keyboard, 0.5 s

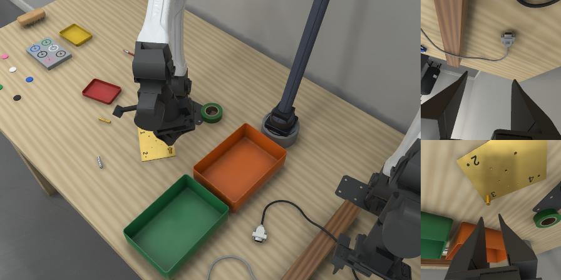R -109 792 605, 32 95 -1, 3 0 100, 26. L 263 730 229, -33 81 -48, 85 3 -53, 75. Camera 856, 0 80 60, 100 1 0

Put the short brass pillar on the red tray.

R> a3 f33 s3 q2 j1
